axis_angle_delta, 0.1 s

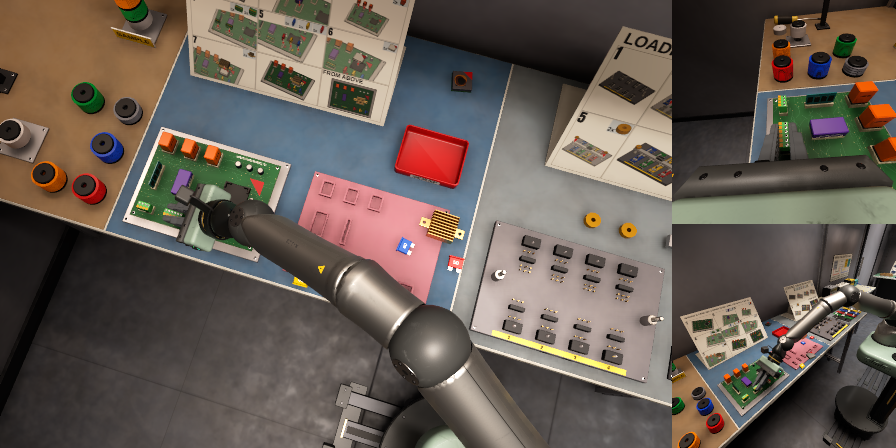R 340 777 46, -2 80 -60, 100 2 0, 13. Base. Camera 174 403 1048, 23 7 -97, 31 -95 0

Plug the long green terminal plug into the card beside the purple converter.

position: 0.0 0.1 0.5; rotation: -0.99 -0.10 -0.14 1.0; gripper: 0.0
base: 0.0 0.0 0.0
